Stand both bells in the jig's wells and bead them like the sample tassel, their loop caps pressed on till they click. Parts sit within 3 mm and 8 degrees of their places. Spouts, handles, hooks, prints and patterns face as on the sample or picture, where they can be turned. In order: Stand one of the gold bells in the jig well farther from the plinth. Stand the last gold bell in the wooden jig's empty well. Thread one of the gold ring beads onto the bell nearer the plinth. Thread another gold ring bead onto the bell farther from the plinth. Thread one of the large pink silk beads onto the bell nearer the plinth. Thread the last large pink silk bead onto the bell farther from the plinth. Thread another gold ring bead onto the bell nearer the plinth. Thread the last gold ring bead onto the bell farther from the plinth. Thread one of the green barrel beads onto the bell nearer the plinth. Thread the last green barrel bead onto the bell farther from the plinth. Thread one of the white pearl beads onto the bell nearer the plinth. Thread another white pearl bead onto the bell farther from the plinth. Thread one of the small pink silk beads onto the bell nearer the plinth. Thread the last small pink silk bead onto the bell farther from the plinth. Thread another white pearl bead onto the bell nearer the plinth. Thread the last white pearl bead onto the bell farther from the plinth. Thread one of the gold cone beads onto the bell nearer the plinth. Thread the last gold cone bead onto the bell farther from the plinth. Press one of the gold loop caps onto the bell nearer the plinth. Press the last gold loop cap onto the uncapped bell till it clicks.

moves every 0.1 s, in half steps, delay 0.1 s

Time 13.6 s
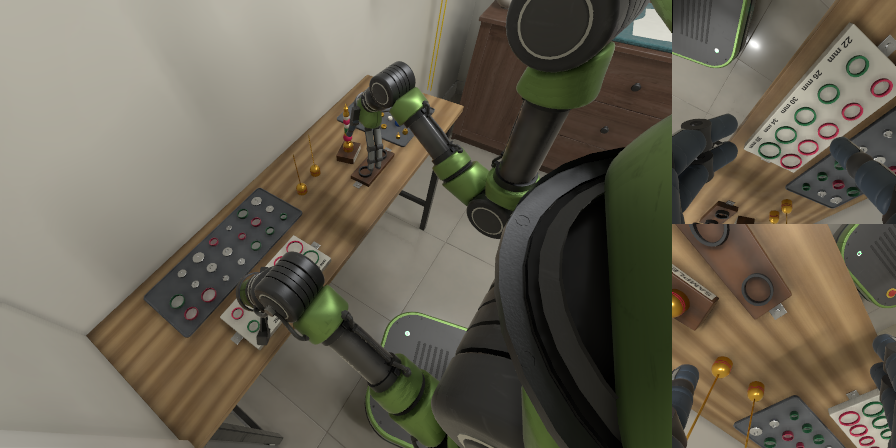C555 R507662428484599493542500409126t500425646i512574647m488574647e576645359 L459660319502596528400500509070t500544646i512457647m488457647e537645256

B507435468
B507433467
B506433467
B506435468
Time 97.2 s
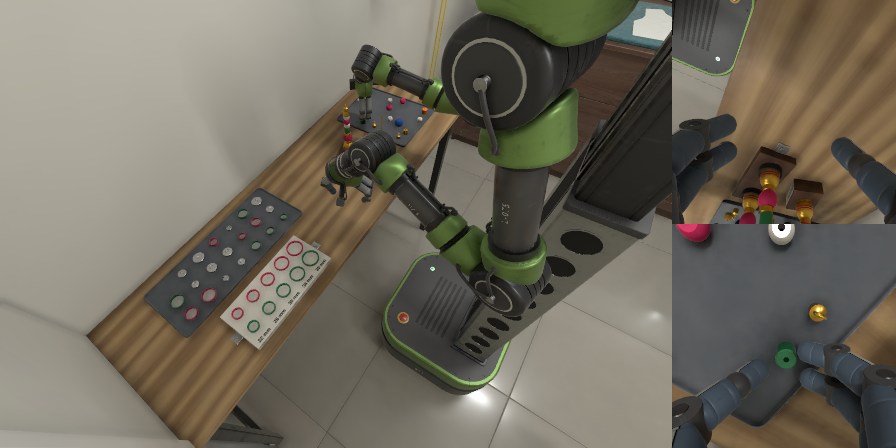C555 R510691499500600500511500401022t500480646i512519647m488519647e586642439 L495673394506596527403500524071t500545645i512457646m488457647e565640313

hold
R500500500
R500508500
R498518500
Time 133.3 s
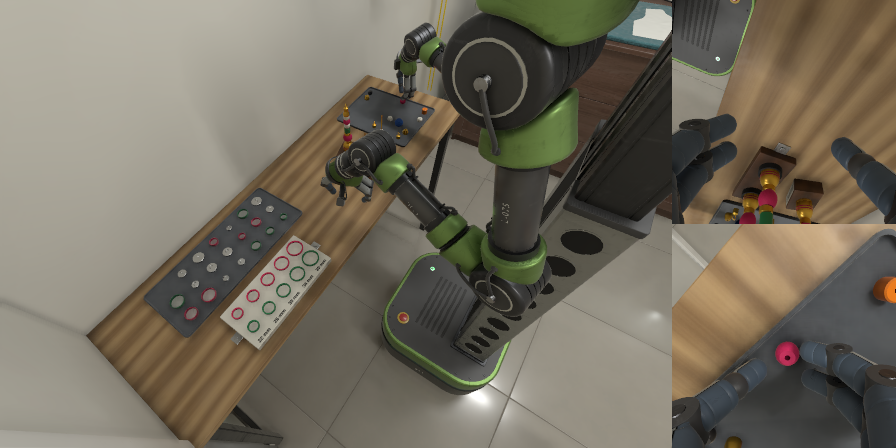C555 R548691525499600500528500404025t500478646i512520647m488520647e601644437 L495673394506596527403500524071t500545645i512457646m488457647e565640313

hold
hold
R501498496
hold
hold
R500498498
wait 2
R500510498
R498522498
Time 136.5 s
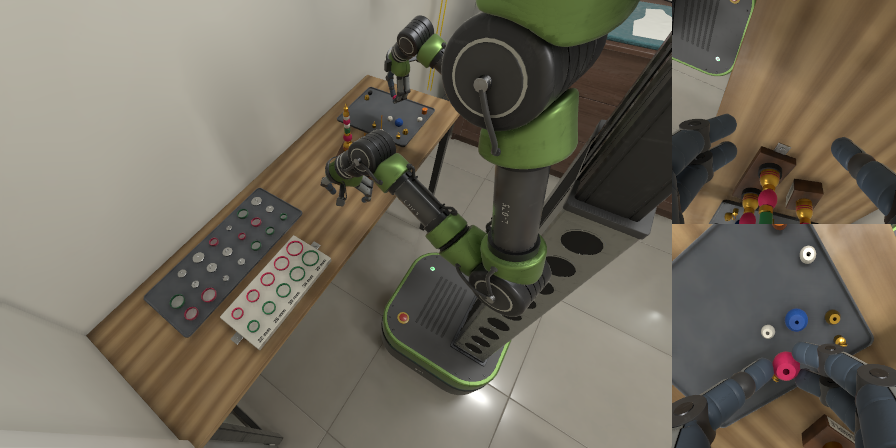C555 R536671493500600501543500410014t500484645i512515647m488515646e607645427 L495673394506596527403500524071t500545645i512457646m488457647e565640313

R454424371498482500500
R454424371498482502500
R456424373498482502500
R457428376498484502500
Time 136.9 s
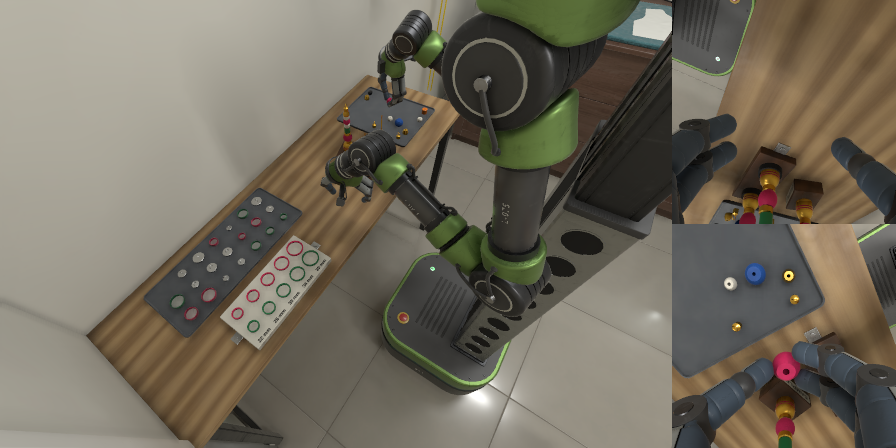C555 R529660474501600501551500414014t500484645i512515647m488515646e606645427 L495673394506596527403500524071t500545645i512457646m488457647e565640313

R462438395498486500500
R471452416498488500500
R482468448
hold
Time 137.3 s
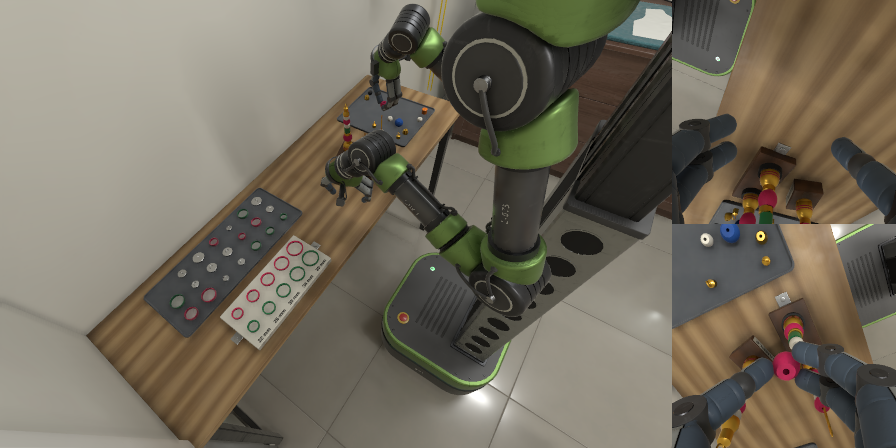C555 R522650457500600501558500418014t500484645i512515647m488515646e600645428 L495673394506596527403500524071t500545645i512457646m488457647e565640313

hold
R501498496
hold
hold
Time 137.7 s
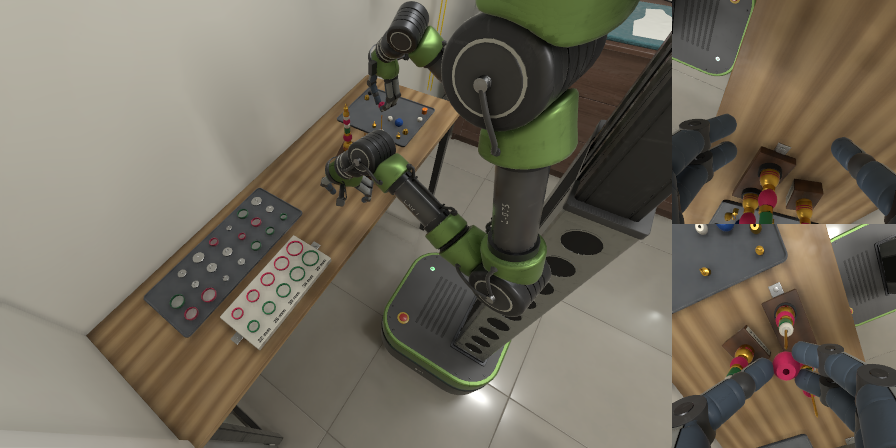C555 R521648454500600500559500419014t500484645i512515647m488515646e598645428 L495673394506596527403500524071t500545645i512457646m488457647e565640313

R502514498
R502528498
R504536499
R504536499
R502534498
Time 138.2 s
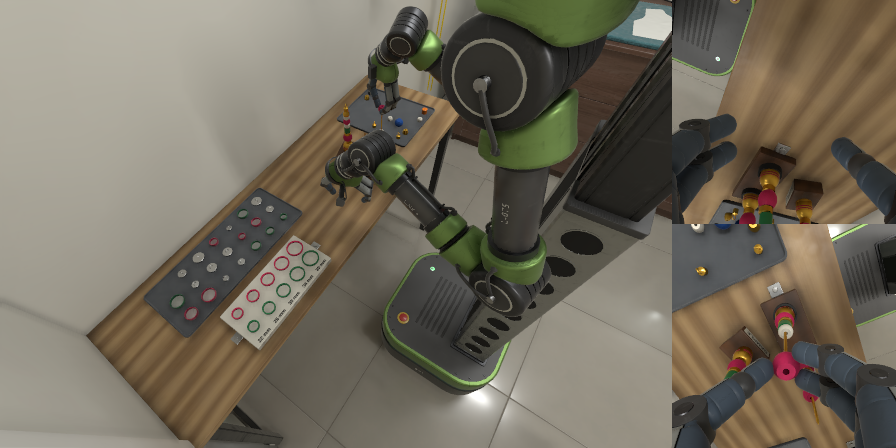C555 R521651453500600500559500419014t500484645i512515647m488515646e600645428 L495673394506596527403500524071t500545645i512457646m488457647e565640313

R502538498
R502552500
R502566500
R502566500
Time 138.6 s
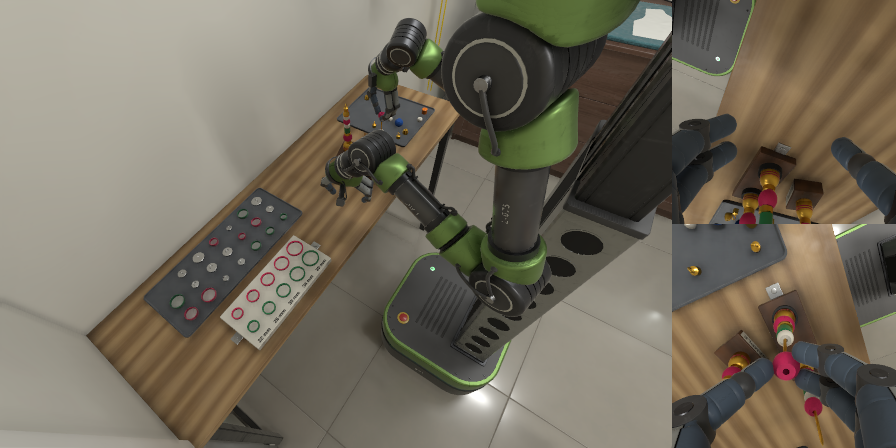C555 R521657453500600500559500419014t500484645i512515647m488515646e604645427 L495673394506596527403500524071t500545645i512457646m488457647e565640313

R502556498m500499500
R502536498t500501500i500499500m500499500
R502520498t500499500i500501500m500501500
Rt500498500i500502500m500502500
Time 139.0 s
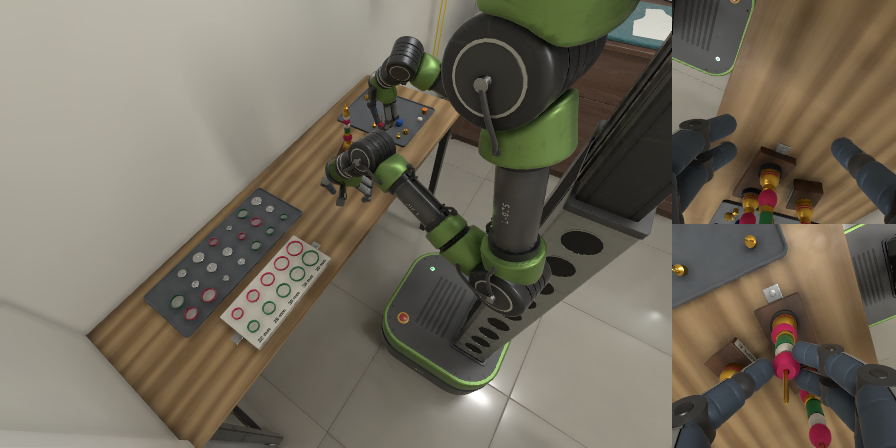C555 R521666453500600500559500419014t500484645i512515647m488515647e609645426 L495673394506596527403500524071t500545645i512457646m488457647e565640313

R500504500t500496500i500504500m500504500
Rt500496500i500505500m500504500
hold
Rt500498500m500502500
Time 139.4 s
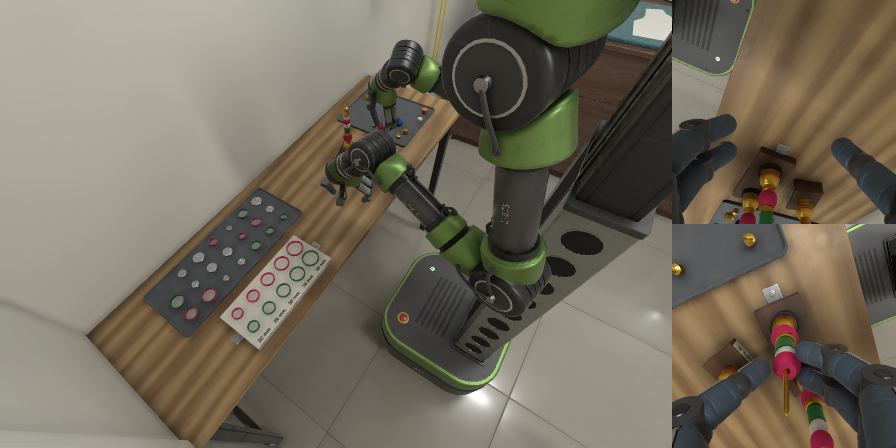C555 R521668453500600500559500419021t500480646i512518647m488518647e610645426 L495673394506596527403500524071t500545645i512457646m488457647e565640313

hold
R502494498
R502478498
R502456498t500501500i500499500m500499500
R506422503
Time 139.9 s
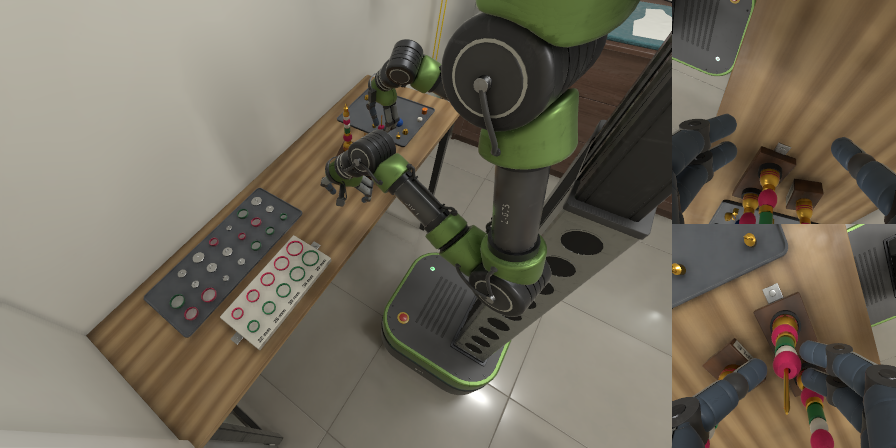C555 R521667453500600500559500419025t500478646i512520647m488520647e609645426 L495673394506596527403500524071t500545645i512457646m488457647e565640313

R513402510500502500500
R535420536500504500500t500501500
R557460562500510500500
R574512581500516498500
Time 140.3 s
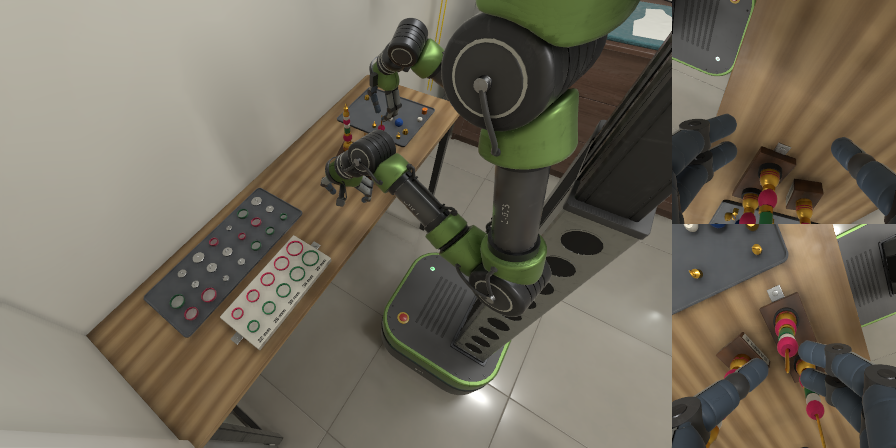C555 R522655455500600500559500419023t500479646i512519647m488519647e604645427 L495673394506596527403500524071t500545645i512457646m488457647e565640313

R581550586500520498500
R581572586500522500500
R579584586502522500500
R577590585502522500500
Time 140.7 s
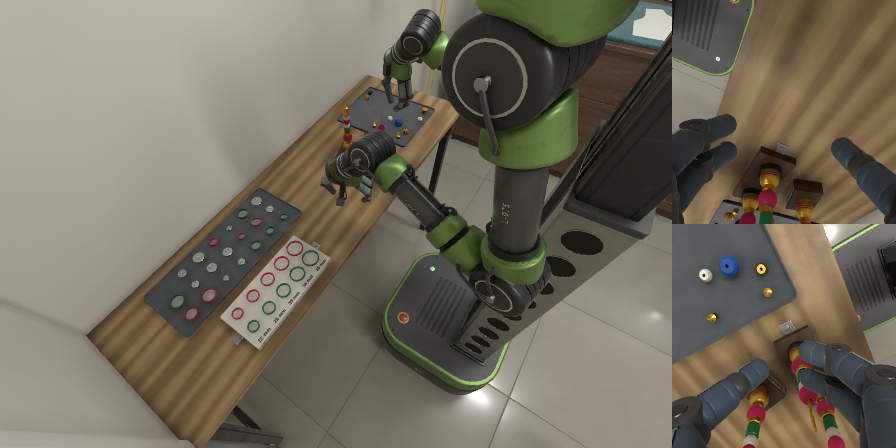C555 R534659468500600499551499414022t500480646i512519647m488519647e612645425 L495673394506596527403500524071t500545645i512457646m488457647e565640313

R578592583502522500500
R578592583502522500500
R578592583502520500500
R576592583502520500500
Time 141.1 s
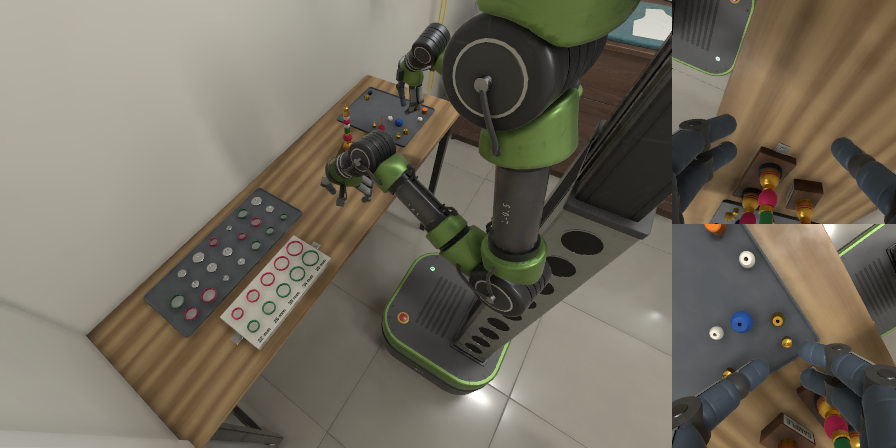C555 R545673481500600499541499409022t500480646i512519647m488519647e619644418 L495673394506596527403500524071t500545645i512457646m488457647e565640313

R572588580502520500500
R562574567502516498500
R549556550502512498500
R531534531
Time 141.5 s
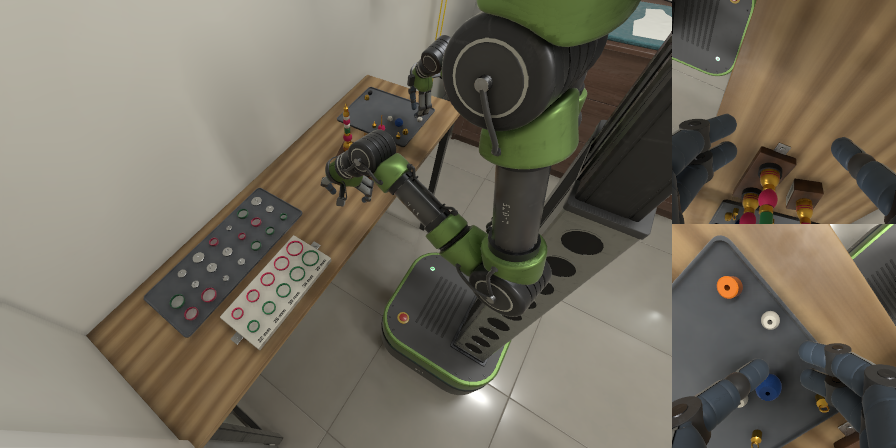C555 R556686493500600499531500405022t500480646i512519647m488519647e619644414 L495673394506596527403500524071t500545645i512457646m488457647e565640313

R518518517502504500500
R507506505
hold
hold
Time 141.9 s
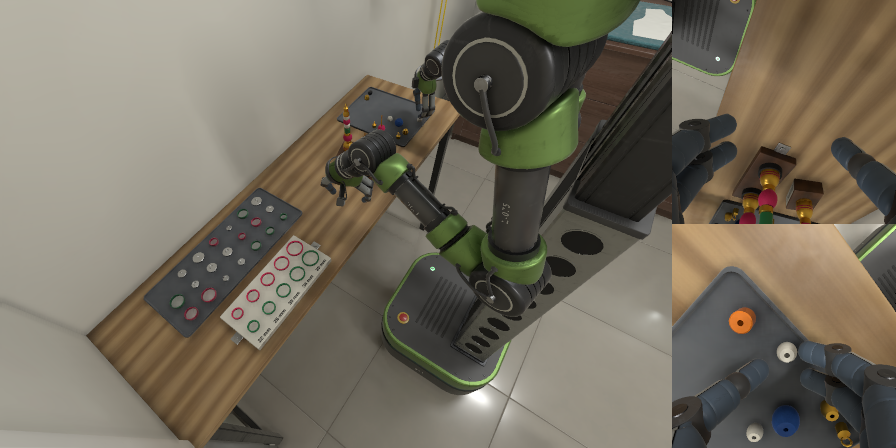C555 R560691497500600500528500404022t500480646i512519647m488519647e618644413 L495673394506596527403500524071t500545645i512457646m488457647e565640313

R500510498
R498522498
R498532498
R498532498
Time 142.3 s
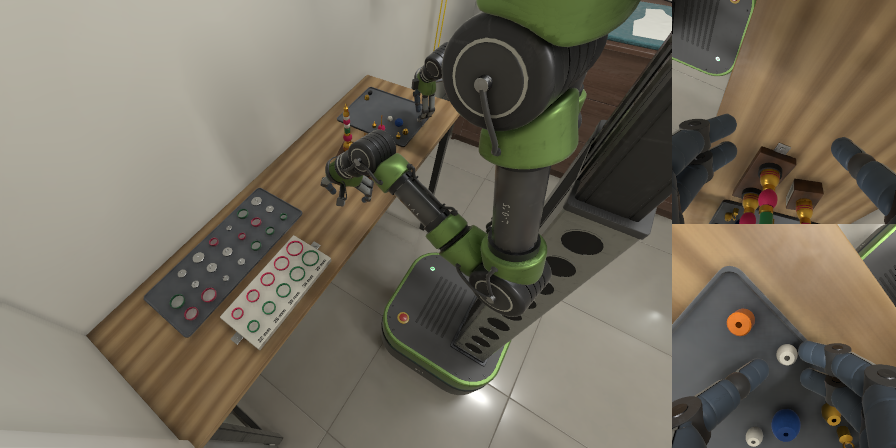C555 R560693497500600500528500404022t500480646i512519647m488519647e618644413 L495673394506596527403500524071t500545645i512457646m488457647e565640313

R500524500
hold
hold
Rt500504500i500495500m500496500
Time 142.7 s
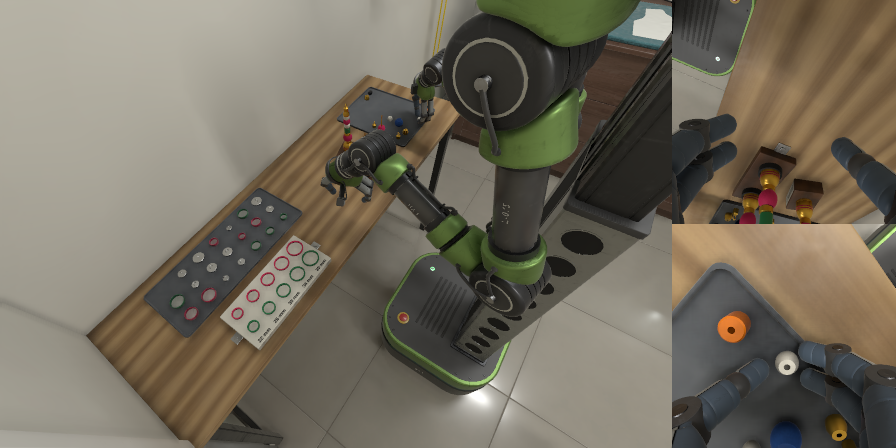C555 R560696497500600500528500404022t500480646i512519647m488519647e619644413 L495673394506596527403500524071t500545645i512457646m488457647e565640313

Rt500505500m500495500
Rt500505500i500495500m500495500
Rt500505500i500495500m500495500
Rt500505500i500495500m500495500
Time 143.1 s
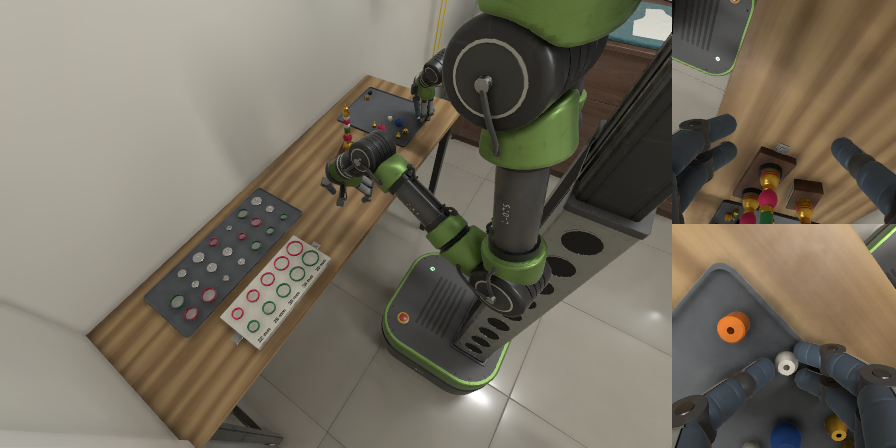C555 R560696497500600500528500404013t500485646i512516647m488515647e619644413 L495673394506596527403500524071t500545645i512457646m488457647e565640313

Ri500495500m500495500
Rt500502499i500498499m500498499
hold
Rt500502499
R496500501
R493500505
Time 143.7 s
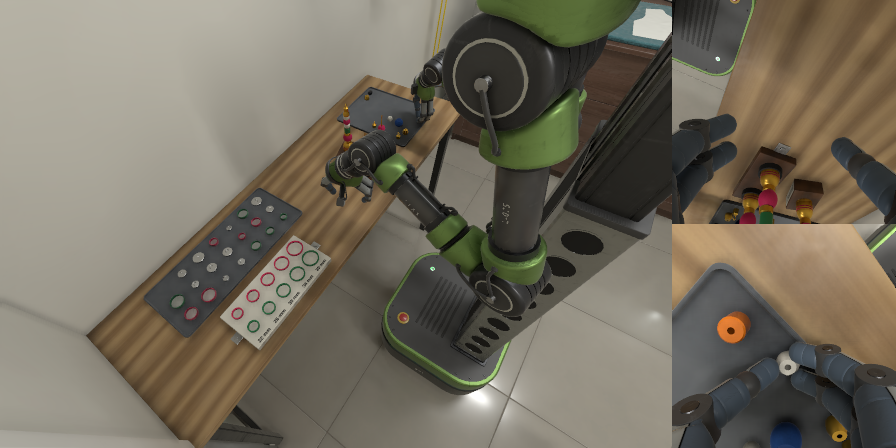C555 R560696497500600500528500404007t500488645i512513646m488512646e619644413 L495673394506596527403500524071t500545645i512457646m488457647e565640313

R491504507
R493506505
R495506503
R498506502
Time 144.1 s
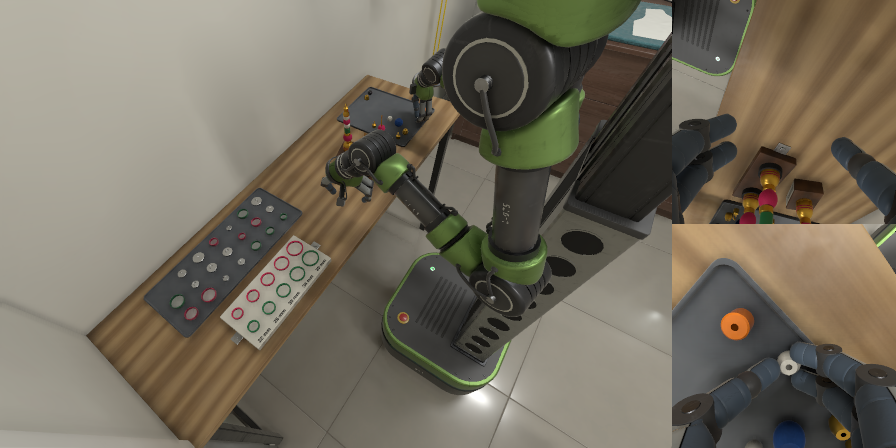C555 R559697498500600500528500404007t500488645i512513646m488512646e618644414 L495673394506596527403500524071t500545645i512457646m488457647e565640313

hold
hold
hold
R499480496
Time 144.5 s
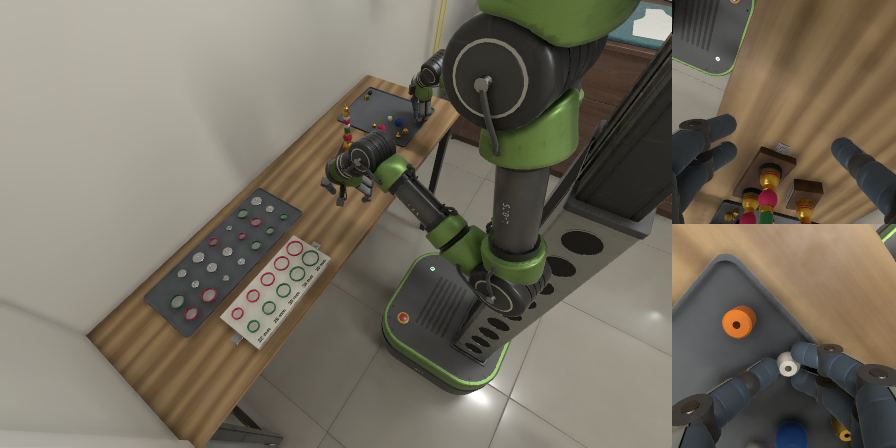C555 R558697498500600500528500404008t500487646i512514646m488512646e618644414 L495673394506596527403500524071t500545645i512457646m488457647e565640313

R495458491
R482426475500494500500
R468406458500488500500
R453392440500482500500m500499500
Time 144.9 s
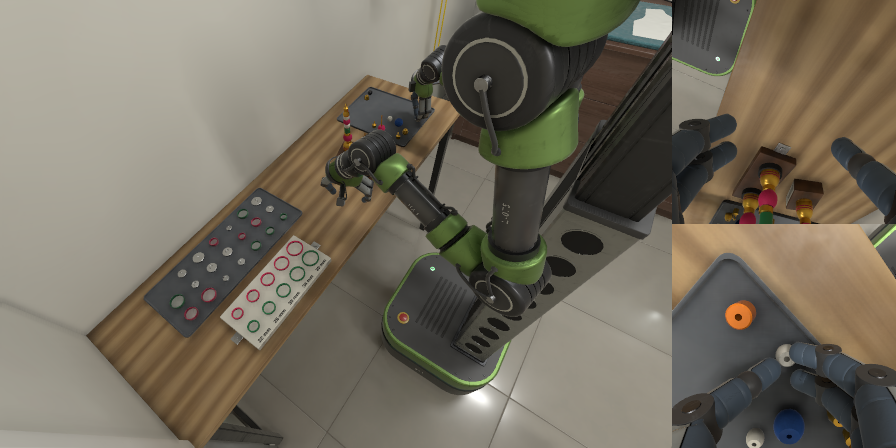C555 R558693497500600500528500404006t500489645i512512646m488511646e618644414 L495673394506596527403500524071t500545645i512457646m488457647e565640313

R445390426498480500500t500499500i500501500m500501500
R438388419498478500500t500501500i500500501m500500501
R436390417498478500500i500500501m500500501
R435392415498476500500m500499500
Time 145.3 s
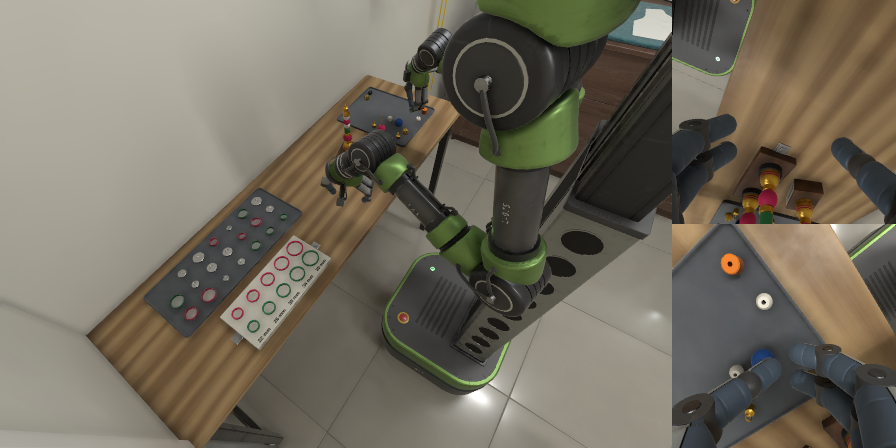C555 R550676487500600501538500407006t500489645i512513646m488512646e619644417 L495673394506596527403500524071t500545645i512457646m488457647e565640313

R433396412498476500500t500500501i500497500m500498500
R428404407498474500500t500501499i500498499m500498499
R422412402498474502500t500499500i500498500m500499500
R424430403498476502500
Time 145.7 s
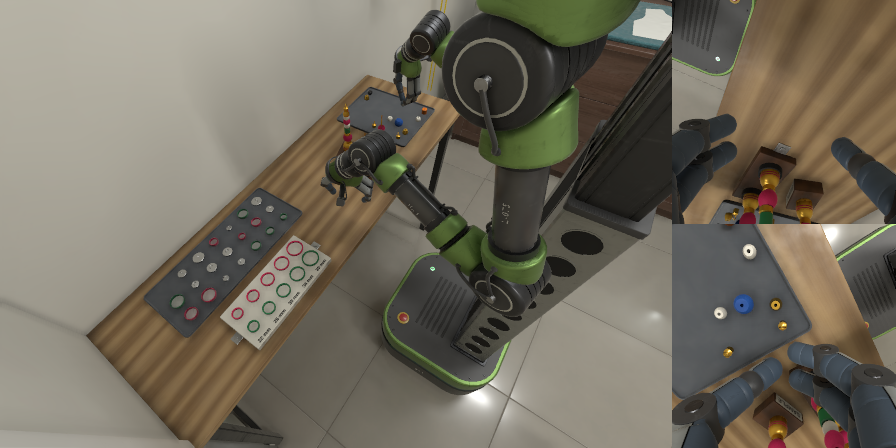C555 R539660474500600501549500413003t500490645i512511647m488510646e614645423 L495673394506596527403500524071t500545645i512457646m488457647e565640313

R445454428t500499501
Ri500499500
hold
hold
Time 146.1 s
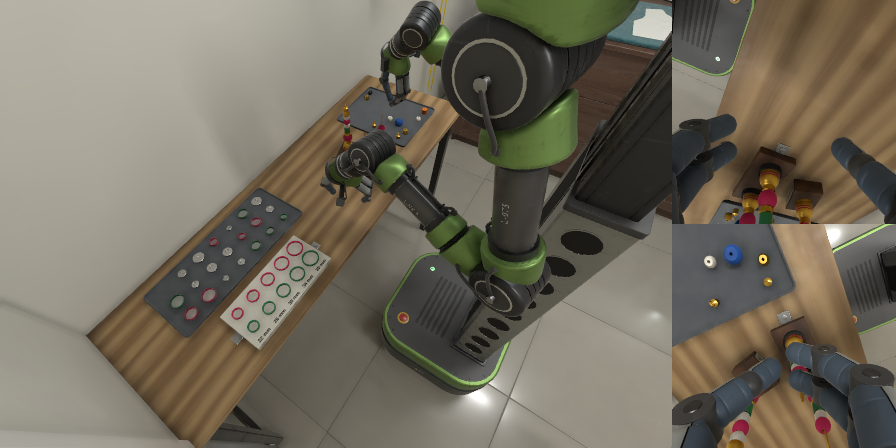C555 R529652463500600500558500418004t500489645i512510647m488510646e607645427 L495673394506596527403500524071t500545645i512457646m488457647e565640313

hold
R509508508500506500500t500497500i500503500m500503500
R519520519500514500500t500490500i500509500m500509500
R533540536500526500500t500491500i500509500
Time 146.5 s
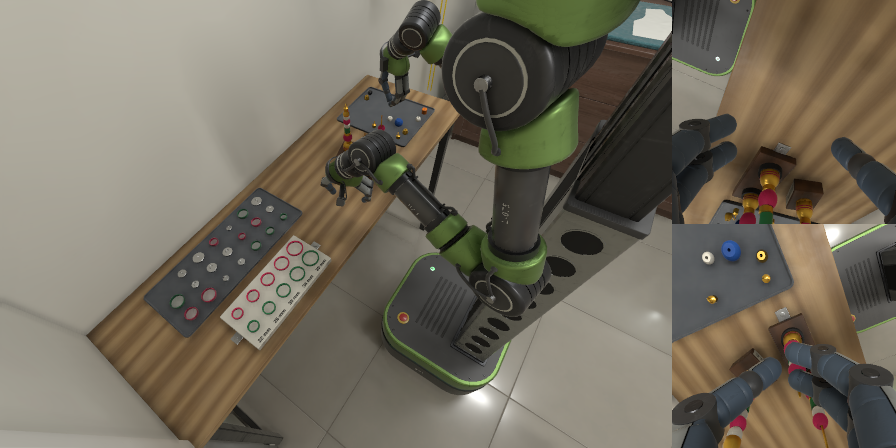C555 R529651462500600500558500418004t500489646i512510647m488510646e606645427 L495673394506596527403500524071t500545645i512457646m488457647e565640313

R545556550500534500500
R553568561500542500500
R558572566502546500500
R560576568502548500500
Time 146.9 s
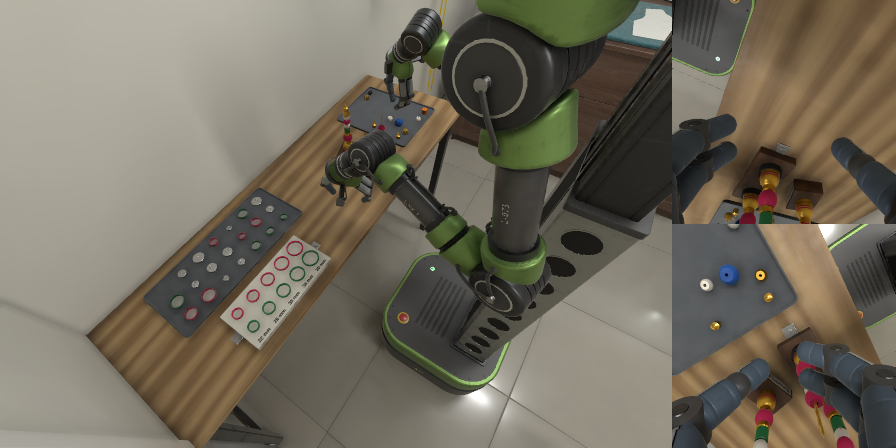C555 R534659469500600499544499410021t500480646i512518647m488519647e611645425 L495673394506596527403500524071t500545645i512457646m488457647e565640313

R560576568502548500500
R560576570502548500500
R560576568500548500500
R560576568500548500500
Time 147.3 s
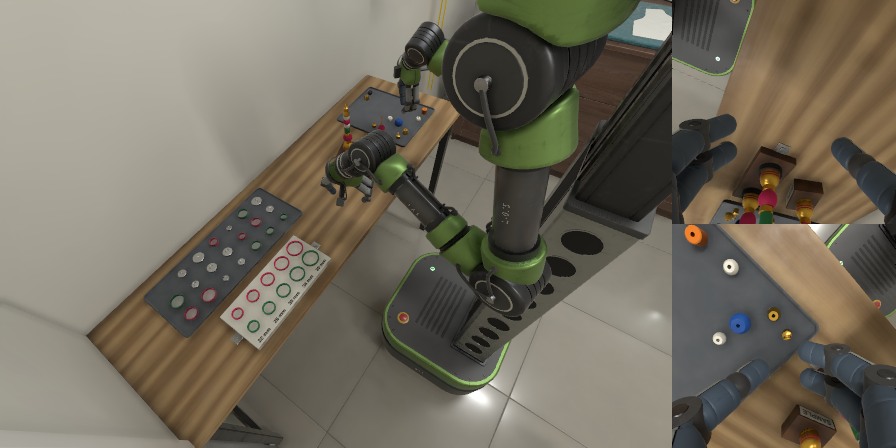C555 R543670479500600499520500402022t500480646i512519647m488519647e616645421 L495673394506596527403500524071t500545645i512457646m488457647e565640313

R560576568500546500500
R558576568502546498500
R556572566502544498500
R546560554502538498500
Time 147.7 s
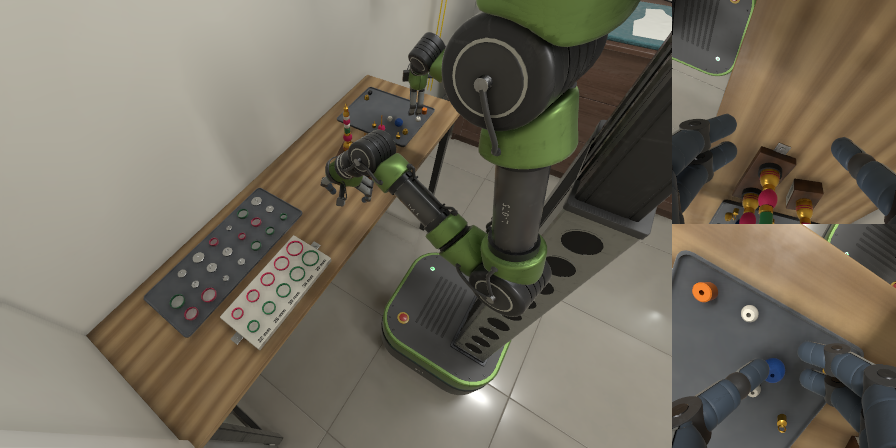C555 R552682490499600499495499400022t500480646i512519647m488519647e616644419 L495673394506596527403500524071t500545645i512457646m488457647e565640313

R536544540502530500500
R523526524
hold
hold
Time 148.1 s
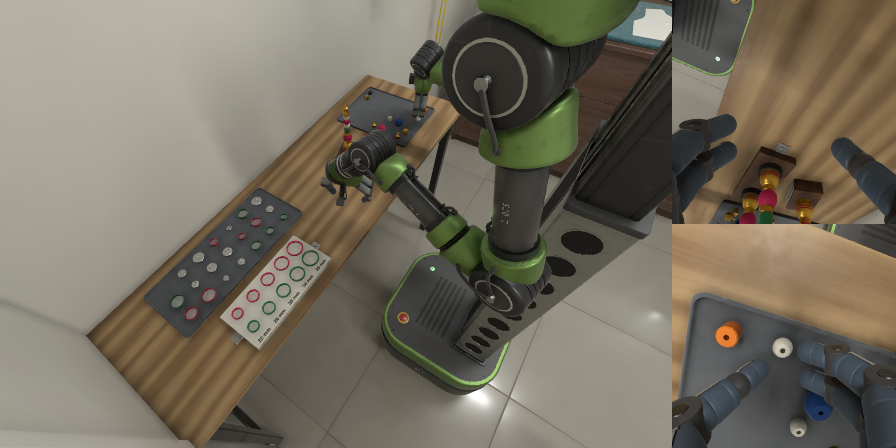C555 R558690497500600500478500403022t500480646i512519647m488519647e615645419 L495673394506596527403500524071t500545645i512457646m488457647e565640313

hold
hold
R500514498
R500526498
R501536496
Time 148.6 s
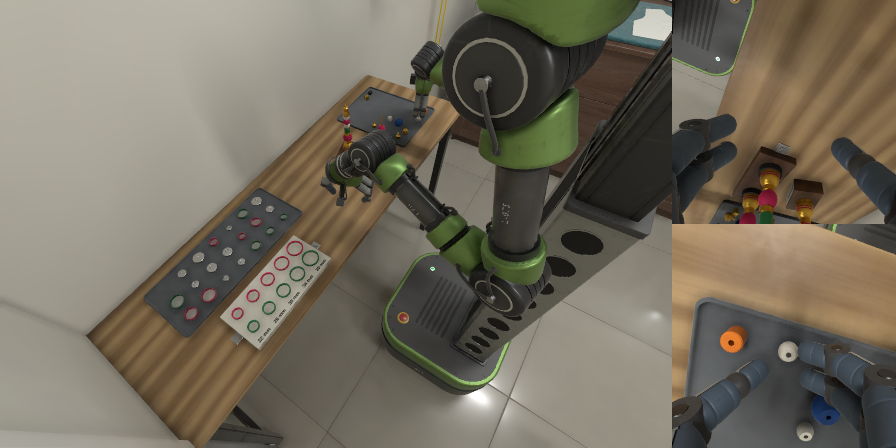C555 R559691498499600500476500403022t500480646i512519647m488519647e615645419 L495673394506596527403500524071t500545645i512457646m488457647e565640313

R500536498t500505500i500496500m500496500
R500528498i500495500m500495500
R500516498500500500500t500506500i500495500m500495500
Rt500506500i500495500m500495500
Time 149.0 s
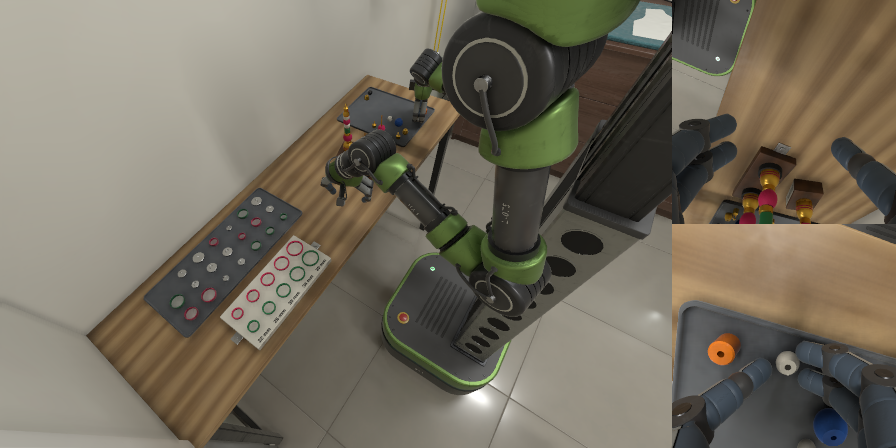C555 R559697498500600500476500403016t500483646i512516647m488516647e615645419 L495673394506596527403500524071t500545645i512457646m488457647e565640313

R500502498i500495500m500495500
Rt500502499i500499499m500499499
Rt500502498i500499499m500499499
hold
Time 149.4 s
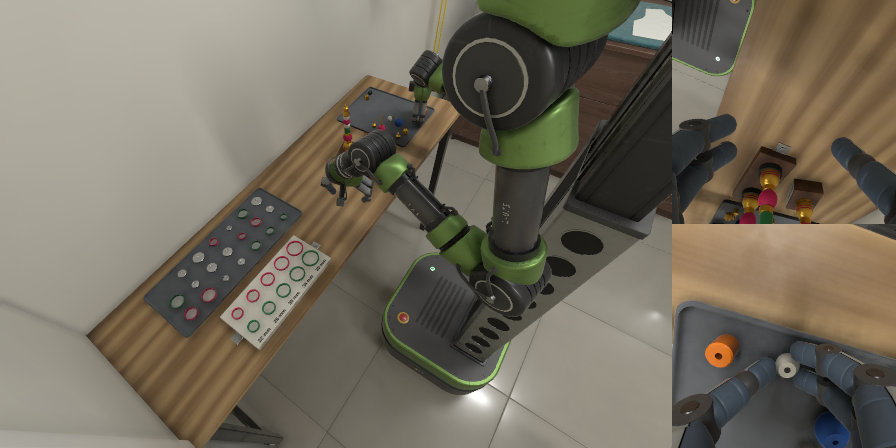C555 R559697498500600500476500403010t500486646i512513647m488514647e615645419 L495673394506596527403500524071t500545645i512457646m488457647e565640313

hold
R501480496
R495456491
R481426477500488500500
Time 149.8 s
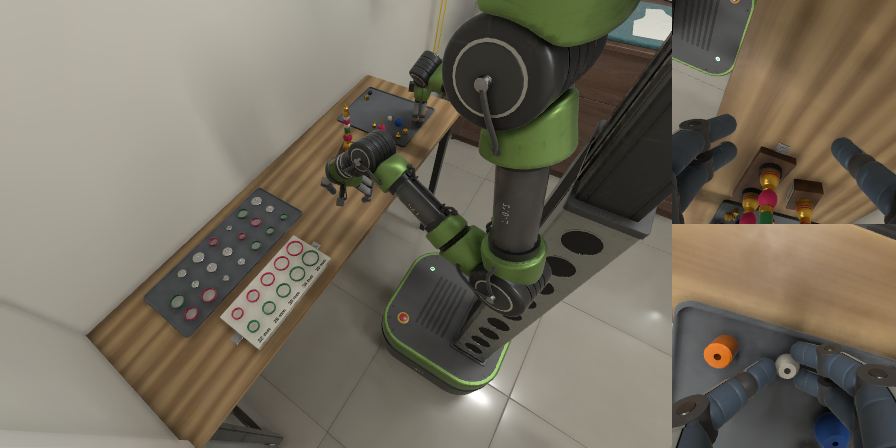C555 R559697497500600500476500403011t500486645i512514646m488514646e615645419 L495673394506596527403500524071t500545645i512457646m488457647e565640313

R466404458500476500500
R453392440500464500500
R443390426500458500500
R438390421500456500500
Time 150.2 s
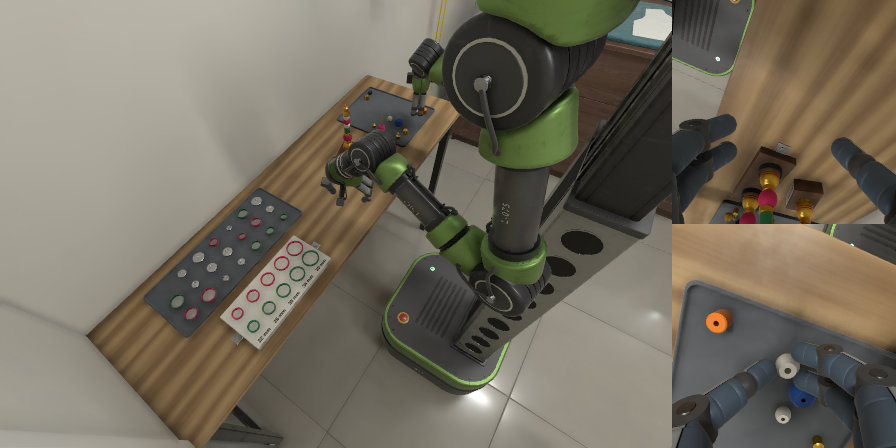C555 R555685493500600500485500401011t500486645i512514646m488514647e616645419 L495673394506596527403500524071t500545645i512457646m488457647e565640313

R436390417498454500500
R434392417498454500500
R433396414498452500500
R427404409498450500500
